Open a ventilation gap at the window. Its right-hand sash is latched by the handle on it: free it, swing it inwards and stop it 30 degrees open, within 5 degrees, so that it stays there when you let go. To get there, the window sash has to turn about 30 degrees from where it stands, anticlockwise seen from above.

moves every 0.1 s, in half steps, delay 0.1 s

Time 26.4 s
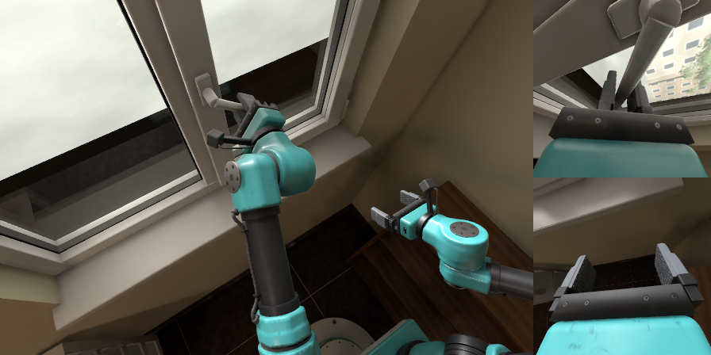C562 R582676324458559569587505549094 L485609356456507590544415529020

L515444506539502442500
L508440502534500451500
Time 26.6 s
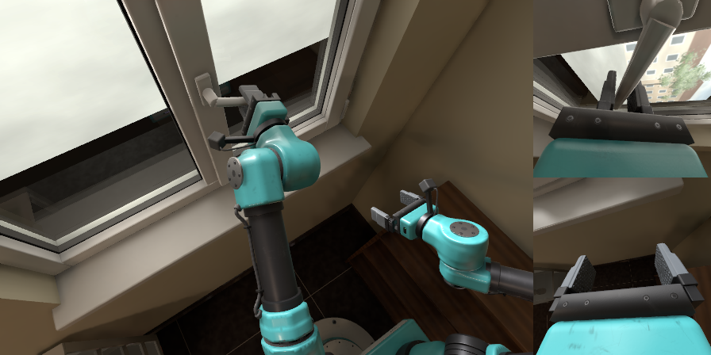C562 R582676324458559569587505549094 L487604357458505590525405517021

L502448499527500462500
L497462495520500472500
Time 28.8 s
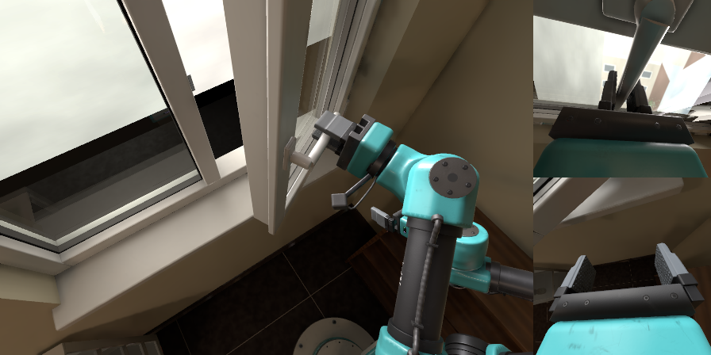C562 R582676324458559569587505549094 L521597330421499561499400498019

L510490486
hold
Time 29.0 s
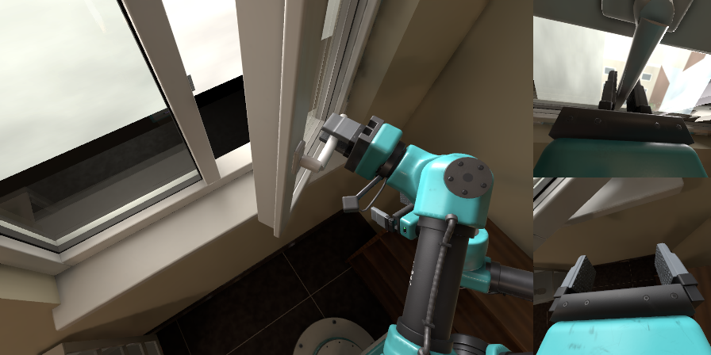C562 R582676324458559569587505549094 L524597328418500558500400499018

hold
hold
L496496493507502496523
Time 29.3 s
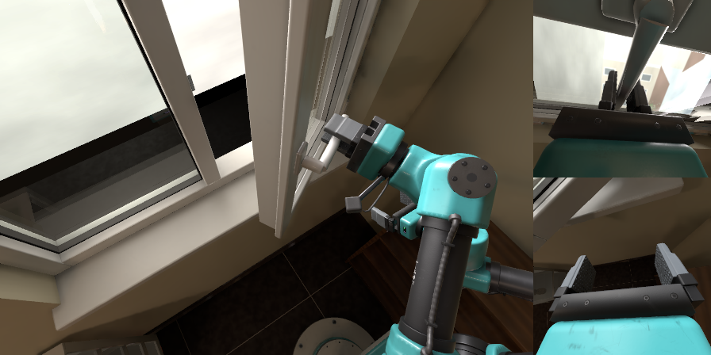C562 R582676324458559569587505549094 L525597328418500557499400499018

hold
hold
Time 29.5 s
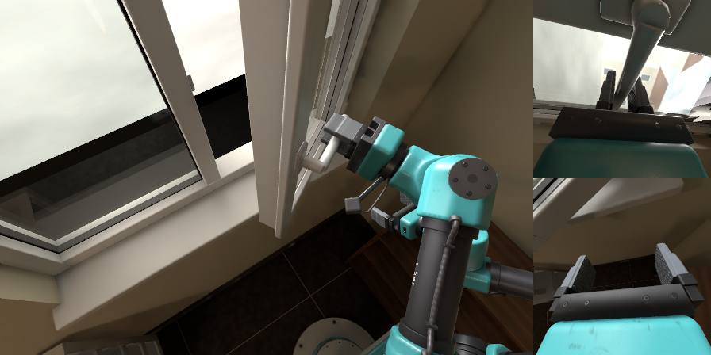C562 R581676324458559569587505549094 L524596327418499557499400497027

hold
R500500500
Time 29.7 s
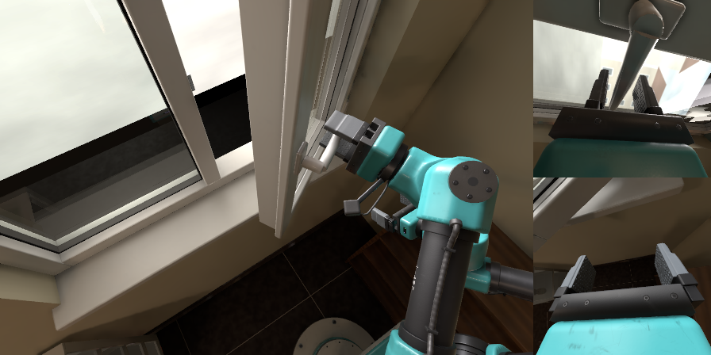C562 R581676324458559569587505549094 L524596326418499557498400496040

L499504504
L507502498500500500529
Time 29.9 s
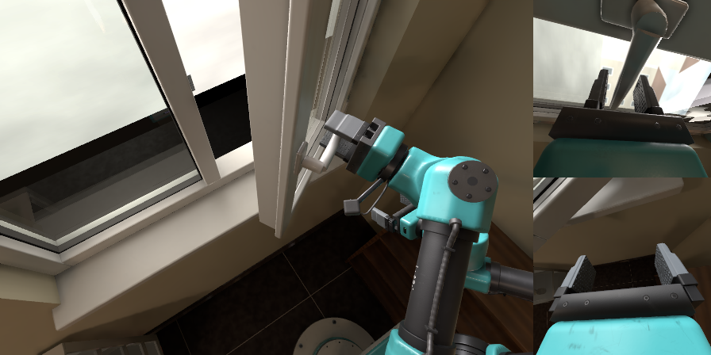C562 R582676324458559569587505549094 L524596327418499558498400495041

L521502485
L542500470
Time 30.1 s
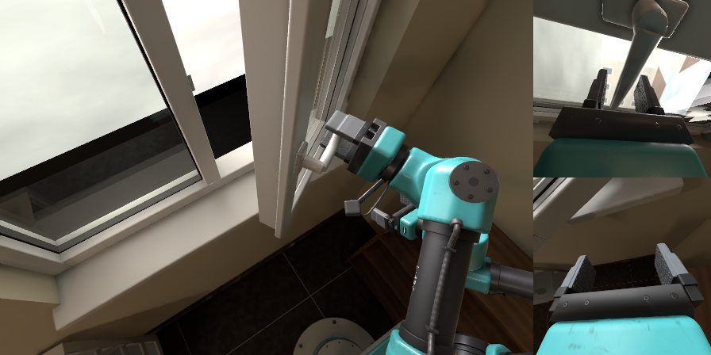C562 R582676324458559569587505549094 L525596326418499558498400495048

L558496456
L572494441
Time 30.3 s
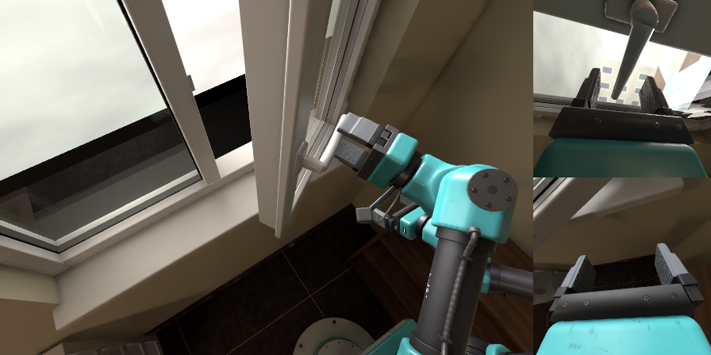C562 R581676324458559569587505549094 L530596322418499558498400495066

L576492434
L571488437
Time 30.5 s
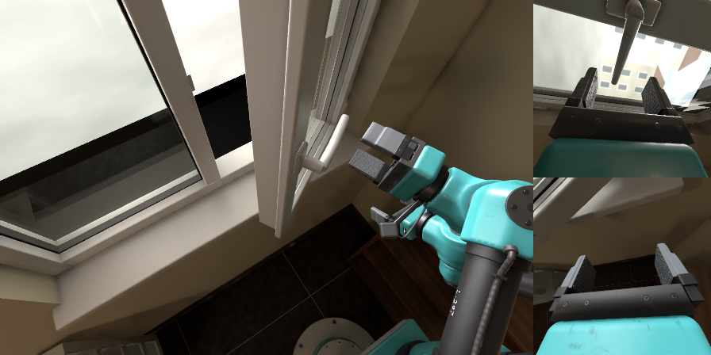C562 R581676324458559569587505549094 L539595315418499558498400495070

L554488448
L535492462
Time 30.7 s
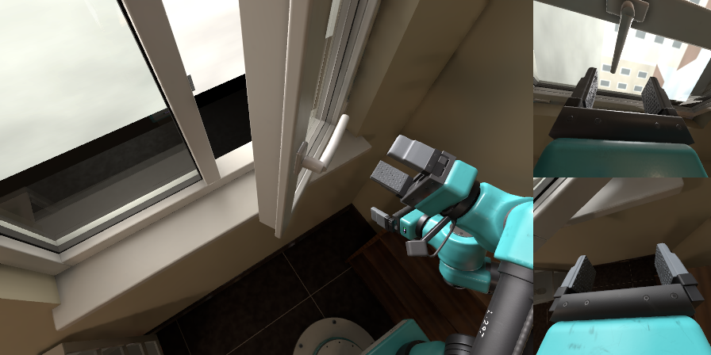C562 R581676324458559569587505549094 L546594309418499558498400495070

L514496485
L504500499
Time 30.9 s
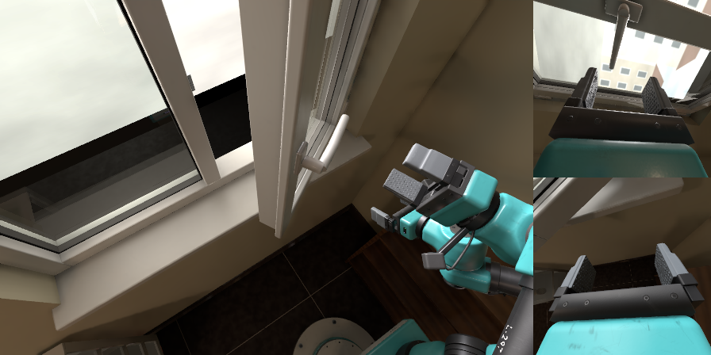C562 R581676324458559569587505549094 L549593306418499558498400495070

hold
hold
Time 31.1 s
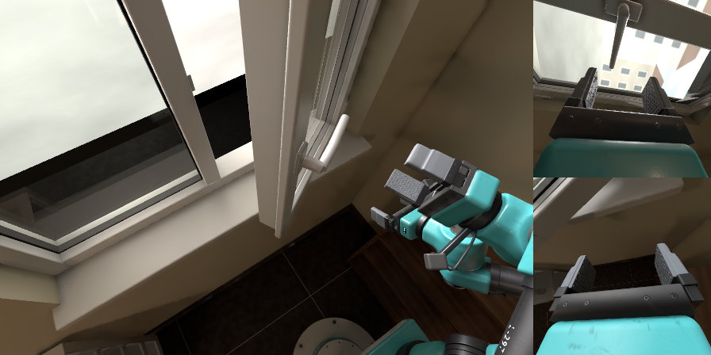C562 R581676324458559569587505549094 L549593305418499558498400495070

hold
hold
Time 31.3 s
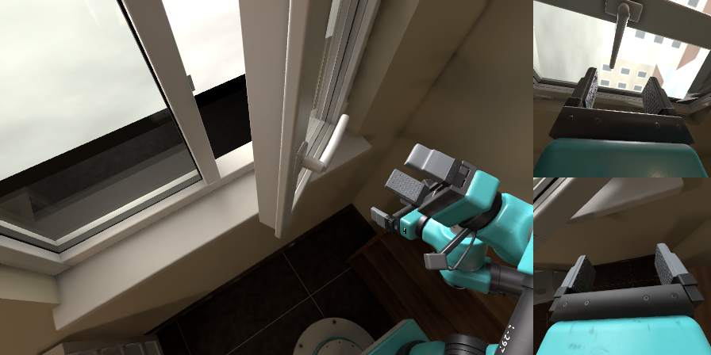C562 R581676324458559569587505549094 L549593305418499558498400495070

hold
hold
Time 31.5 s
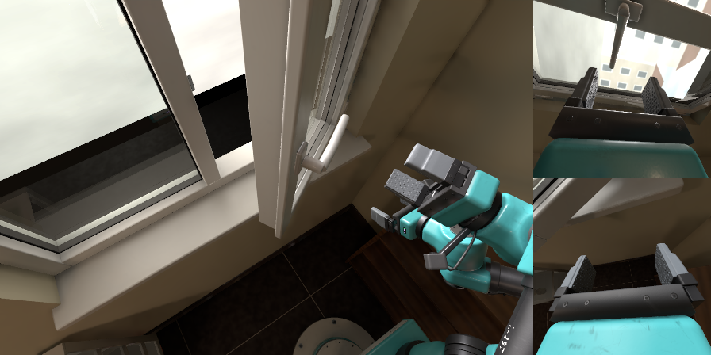C562 R581676324458559569587505549094 L549593305418499558498400495070

hold
hold
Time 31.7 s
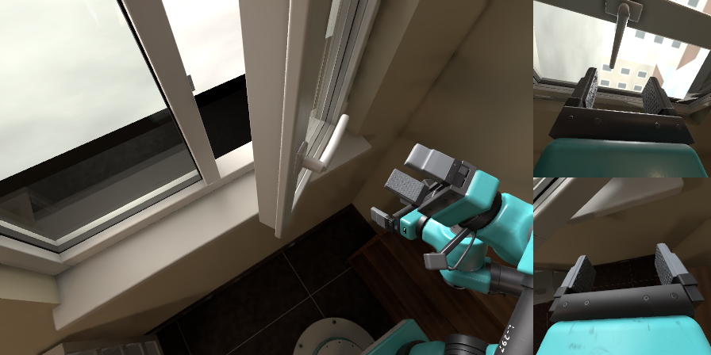C562 R581676324458559569587505549094 L549593305418499558498400495070

done
